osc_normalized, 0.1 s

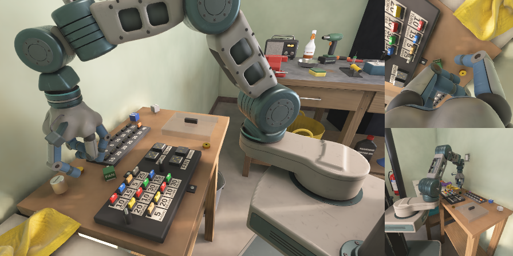R 468 408 78, 4 1 -100, 96 26 4, 0, tips 0 20 131, 30 0 157, 0 -19 97, -30 0 158. Base. Camera 20 482 387, 63 -60 -50, -69 -72 -2

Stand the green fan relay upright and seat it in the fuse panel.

[-0.002, -0.057, 0.001, -0.003, -0.185, -0.204, 1.00, 0.000, 0.000, 0.000, 0.000, 0.000, 0.000, 0.000, 0.000, 0.000, 0.000, 0.000, 0.000, 0.000, 0.000, 0.000]
